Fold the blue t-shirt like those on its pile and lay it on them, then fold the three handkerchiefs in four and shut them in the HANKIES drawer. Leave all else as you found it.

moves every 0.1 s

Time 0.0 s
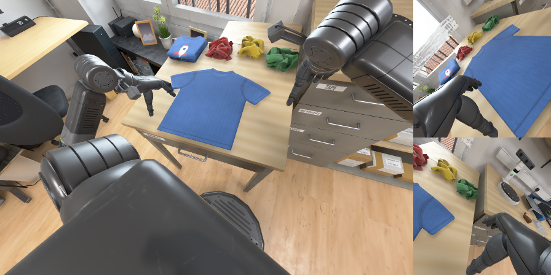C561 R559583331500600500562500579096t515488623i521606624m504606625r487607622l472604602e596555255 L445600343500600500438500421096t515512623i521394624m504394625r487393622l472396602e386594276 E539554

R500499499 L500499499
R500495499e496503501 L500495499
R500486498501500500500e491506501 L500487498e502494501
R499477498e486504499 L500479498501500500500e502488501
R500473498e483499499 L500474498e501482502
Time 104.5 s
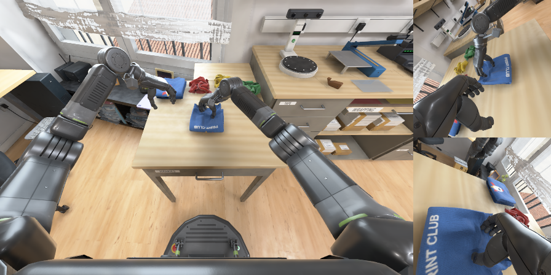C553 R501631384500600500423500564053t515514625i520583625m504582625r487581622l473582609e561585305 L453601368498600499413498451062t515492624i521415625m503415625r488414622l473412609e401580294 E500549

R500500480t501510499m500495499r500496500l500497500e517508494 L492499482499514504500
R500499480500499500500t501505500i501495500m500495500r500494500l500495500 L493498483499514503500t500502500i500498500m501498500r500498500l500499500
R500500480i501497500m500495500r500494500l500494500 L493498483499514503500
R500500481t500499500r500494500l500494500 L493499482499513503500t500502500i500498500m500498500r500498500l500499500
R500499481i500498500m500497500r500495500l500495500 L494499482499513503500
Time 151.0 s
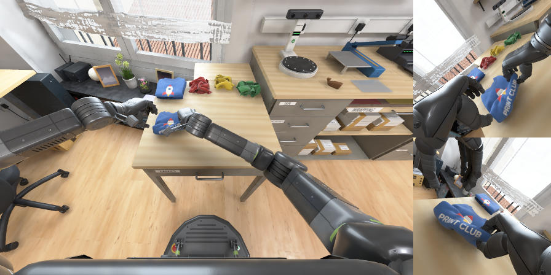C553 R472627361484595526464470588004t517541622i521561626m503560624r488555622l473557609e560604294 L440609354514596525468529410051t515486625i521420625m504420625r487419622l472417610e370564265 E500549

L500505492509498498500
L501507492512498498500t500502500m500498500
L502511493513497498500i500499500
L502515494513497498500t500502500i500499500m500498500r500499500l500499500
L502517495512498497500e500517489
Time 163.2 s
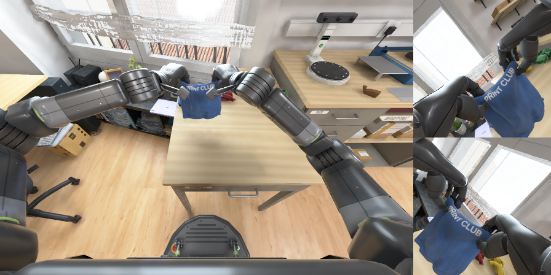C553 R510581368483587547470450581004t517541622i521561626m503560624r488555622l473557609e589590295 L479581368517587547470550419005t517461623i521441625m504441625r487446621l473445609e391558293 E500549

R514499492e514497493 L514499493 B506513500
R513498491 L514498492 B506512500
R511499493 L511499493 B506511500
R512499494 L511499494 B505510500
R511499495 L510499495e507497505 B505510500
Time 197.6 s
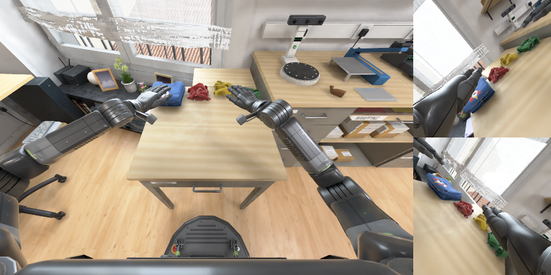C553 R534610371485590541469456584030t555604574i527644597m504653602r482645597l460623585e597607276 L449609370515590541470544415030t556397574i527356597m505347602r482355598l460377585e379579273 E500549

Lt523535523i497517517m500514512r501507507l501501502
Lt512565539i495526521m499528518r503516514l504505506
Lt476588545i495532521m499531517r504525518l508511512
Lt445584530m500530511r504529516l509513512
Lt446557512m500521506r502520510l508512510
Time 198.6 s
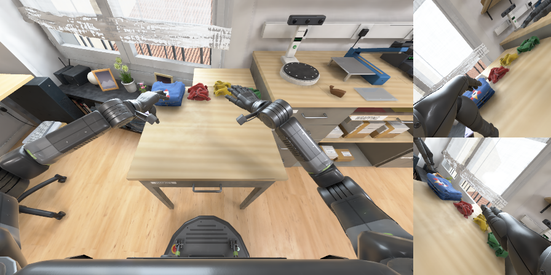C553 R534610371485590541469456584031t562600577i526640600m504652603r482644598l460623585e597607276 L449609370515590541470544415096t516512623i521394624m504393625r487393622l471395602e379579273 E500549

Rt512434540i495474522m500472519r503485514l503495507
Rt476412545i496472520m500463518r504470521l507489512
Rt445416530i497479513m500471512r504476515l509486513
Rt446444511i499487506m500482505r502483509l508487511
Rt470471499i499493503m500491502r501488504l505492506
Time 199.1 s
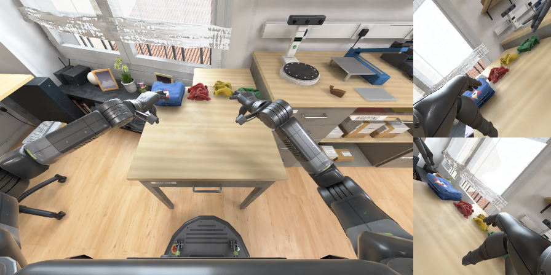C553 R533610371485590541469456584096t524495625i521608623m504610625r487614619l470608600e597607276 L449609370515590541470544415096t515512623i521394624m504393625r487393622l472395602e379579273 E500549

Rt490488497
Rt494497499i500498501m500496500r501493501l501497502 Lt500499500i500501500r500502500l500501501
R499499500500501500500 L501498497500501500500t500495502i500503501m500502500
R497499501501502500500t496503501i500497501m500496500r500497500l501498501 L500497496499503501500t500498501m500503500r500503500l500502501
R494499503501502501500t498505501i500496501r500497500l500499501 L499496494499504501500t500498501m500504500r500503499
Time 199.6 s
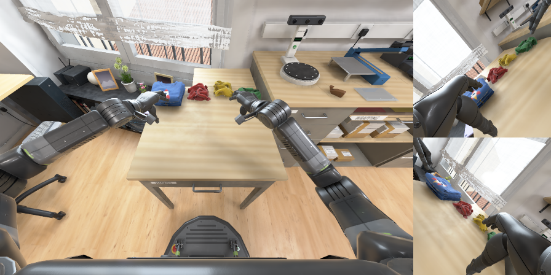C553 R533610371486589542470455584096t515490624i521604625m505604625r488605621l472601604e596607276 L449609369515590540467543416096t515509624i521399626m504395625r487396622l472397603e378578273 E500549

R493500505501503501500t499510502i500494501m500496500r500495500l500498501 L499495493498504501500t500497500i500501500r500502499
R492500508502503500500t500504501i500496500m499496500 L500495493498505501500t500497501i500498500m500499500r500503500l500502501
R491500509502503500500t500504501i500499500m499499500r500494500l500497502 L500495493498505501500t500493502i500501500m500501500r500504500l501504502
R491501511502503500500t500509502i500496501m500498500 L500495493498505501500t500499500i500498499m500503500l500499500
R490501512502503501500t500501499i500495500m500495500r500494500l500499501 L500495493498505501500t500498500i500504500m500505500r500505500l500502501
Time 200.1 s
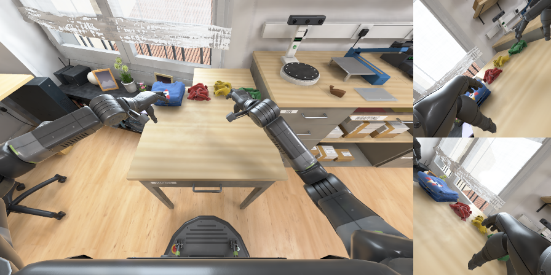C553 R528610376487588545475453585083t515500626i521597626m504600625r488597621l472597606e589609279 L448607366517592536459539418090t515504625i521400626m504399625r488401621l472399604e376574272 E500549

R489501513502503501500i500496500m500495500l500497501 L499495493499505501500t500500499i500504500m500505500l500504502
R489501514502503500500t500498498m500495500r500495500l500496502 L500495493499505501500t500498499i500504500m500505500r500505500l501506503
R489502515501503500500t500501499i500497499m500495500l500498501 L500495493498505501500t500497500i500504500m500505500l501505502
R488502517501503501500t500504500m500495500r500495500l500497501 L500495493498505501500t500496500m500505500r500505500l500502501
R487502518502503501500t500505500i500496500m500495500l500497501 L500496492498505501500t500495500i500504500m500505500l500502501
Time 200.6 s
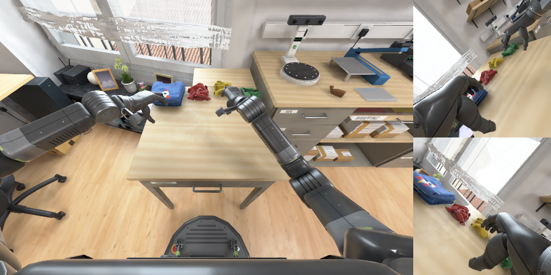C553 R522612385489587548480451585075t515501624i521591625m504592625r488590621l472593608e580610284 L448605362518593531451536421079t515500625i521406626m504406625r488408621l472405607e374570271 E500549

R487503518502503500500t500505500i500494500m500495500r500494500 L500495492498505501500i500503500m500505500r500505500l500504502
R487503518502503500500t500505500m500495500l500495501 L500495493498505502500t500497500i500503500m500505500l500503501
R487503519502503501500t500504500i500495500m500495500r500495500l500493501 L500496493498505502500t500496500i500503500m500505500r500505500l500504501
R487504520502503501500t500504500i500496500m500495500 L501496493498505501500t500496500i500503500m500504500r500503500l500504501
R487503521502504500500t500504500i500495500m500495500r500495500l500495500 L501495492498505501500t500496500i500503500m500505500r500505500l500505501
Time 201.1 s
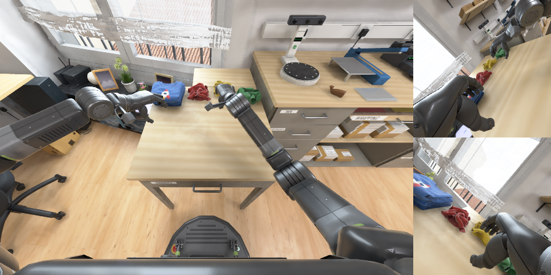C553 R514614396491586551485449584061t515508624i521584625m504584625r488584621l472585609e568609289 L448604359518595526443532424067t515494625i521411626m504413625r488414621l472411609e373567270 E500549

R486504521502504500500t500504500i500495500m500495500 L500495493498505501500t500496500i500503500m500504500r500503500
R485504523502504501500t500504500i500495500m500495500r500495500l500496500 L500495493498505501500t500496500i500504500m500505500r500505500l500505500
R484508526501508501500t500504500m500495500 L500495493498505501500t500496500r500503500
R482510528501511500500t500504500i500496500m500496500r500496500l500497500e462477518 L501495493498505501500t500496500i500504500m500505500r500505500l500504500
R481511528500511500500t500504500m500497500e464469521 L500496493498505501500t500496500i500504500l500503500
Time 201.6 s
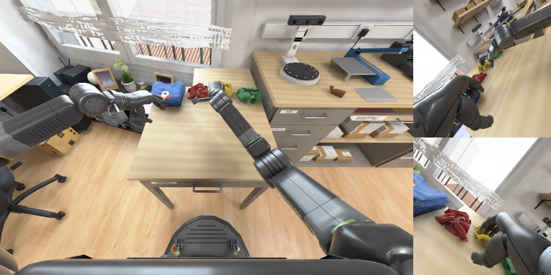C553 R505619410498585553496447585049t515513624i521577625m504577625r488577621l472580609e552602296 L448602355519596521436528429055t515489625i521416626m504420625r488420621l472418609e373565269 E500549

R483510527501511500500t500505500m500498500l500498500e462461522 L500496493498504501500t500496500i500504500m500504500r500504500l500503500
R487509521501509500500t500501500e464462517 L501496494499503501500t500496500i500504500r500502500
R491505515501506500500t500506500i500496500m500498500e467463512 L501496496500503501500t500496500i500505500
R495504511500504500500t500501500i500499500m500499500 L501498496499502501500t500495499i500503499m500502499
R498500506500503500500t500507499i500497499m500498499 L501498498499501500500t500499500i500502500m499500500
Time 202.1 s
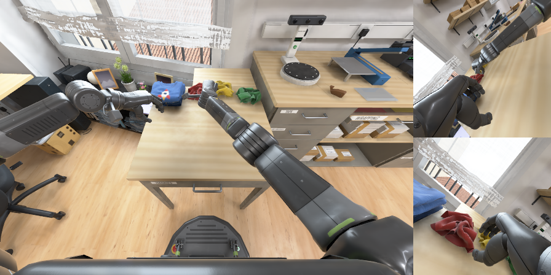C553 R500623420504585553506447585041t515519624i521574625m504575625r488576621l472578609e533582304 L447601353518597518432526432044t515482624i521423625m504424625r488422622l472420609e372564268 E500549

Rt500499500i500502500m500501500 Lm500499500
Rt500499500m500501500 L501499499t500501500m500499500
R503499498
hold
hold
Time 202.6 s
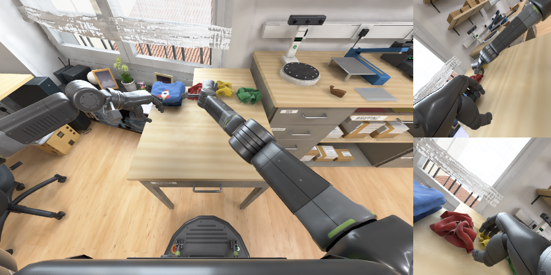C553 R500623420505585553507447585042t515518624i521575625m504576625r488576621l472578609e530579304 L447601353519597518432526432045t515483624i521423626m504423625r488422622l472420609e372564268 E500549

R501501498501500500500e487488499
R502503498t500501500r500499500l500499500e479480498
Ri500499500m500499500e484485498
hold
R502498498
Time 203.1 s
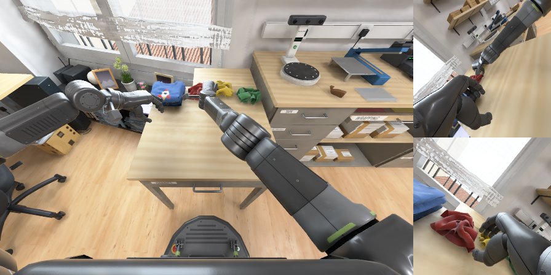C553 R500625420505584553507446584041t515519624i521575625m504575625r488576621l472578609e525573304 L447601353519597518432526432045t515483624i521423626m504423625r488422622l472420609e373564268 E500549

L502498499
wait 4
Rt500501500r500497500l501497500
Rt500506500i500497500m500499500
Rt500502500i500498500m500498500r500499500
Rt500503500m500499500r500499500l500499500
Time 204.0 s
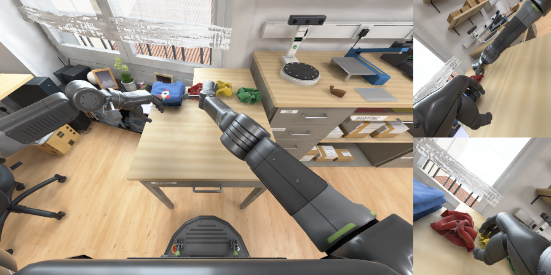C553 R500625420505584553507446584036t515523624i521573625m504574625r488573621l473575609e524573304 L448601353519597518432526432045t515483624i521423626m504423625r488422622l472420609e372564268 E500549

Rt500508498i500496499m500497499
Rt500499500i500499500m500499500
Rt500499500r500497500l500497500
R501499498t500501500i500499500
Rt500500501i500499500m500499500r500499500l500498500
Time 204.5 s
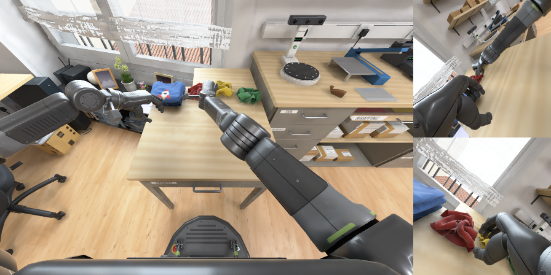C553 R500625420505584553507446584033t515524624i521571625m504572625r488571621l472572609e525573304 L447601353519597518432526432045t515483624i521423626m504423625r488422622l472420609e372564268 E500549

Rt500501500m500499500r500499500e506507501
Rt500506499i500497500m500498500
Rt500501500i500501500m500501500
Rt500505499i500498500m500499500
Rt500499500m500498500r500499500l500498500
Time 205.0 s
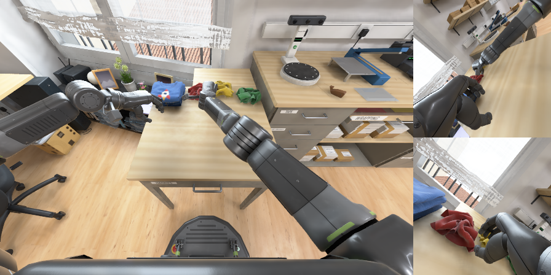C553 R500625420505584553507447584027t515528624i521569625m504571625r488570621l472572609e526575304 L447601353519597518432526432045t515483624i521423626m504423625r488422622l472420609e372564268 E500549

Ri500499500m500499500r499498500l500497500e508508500
Rt500505500i500498500m500499500
Rt500497500i500501500l500499500
R502498498t500503500i500498500m500499500
Rt500496500i500499500m500498500
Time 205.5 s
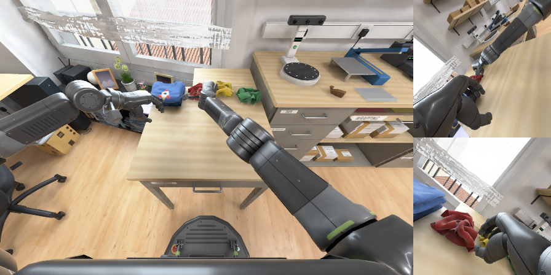C553 R500625420505584553507446584024t515529624i521567625m504569625r487568621l472569609e529577304 L448601353519597518432526432045t515483624i521423626m504423625r488422622l472420609e372564268 E500549

Rt500501500i500496500m500496500r500497500l500498500
Rm500496500
Ri501500500m500501500l500498500
Rt500506499i500498499m500500499
Rt500498500i500501500m500500501
Rt500503500i500497500m500498500
